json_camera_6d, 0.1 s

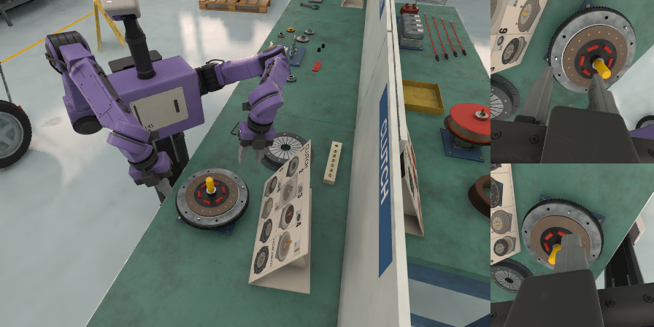R -218 75 797, 22 65 73, -96 26 5, 0. L 14 -15 871, -18 70 69, -97 0 -26, 44. Base. Camera 927, -2 -69 -73
{"right": {"position": [-0.218, 0.075, 0.797], "rotation": [0.161, 0.715, -0.680, -0.963, 0.265, 0.050], "gripper": 0.000}, "left": {"position": [0.014, -0.015, 0.871], "rotation": [0.186, 0.712, -0.677, -0.965, 0.004, -0.261], "gripper": 0.044}, "base": [0.000, 0.000, 0.000]}

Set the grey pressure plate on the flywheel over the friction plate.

{"right": {"position": [-0.207, 0.070, 0.795], "rotation": [0.175, 0.711, -0.682, -0.958, 0.284, 0.051], "gripper": 0.000}, "left": {"position": [0.014, -0.015, 0.870], "rotation": [0.182, 0.713, -0.678, -0.966, 0.001, -0.258], "gripper": 0.044}, "base": [0.000, 0.000, 0.000]}
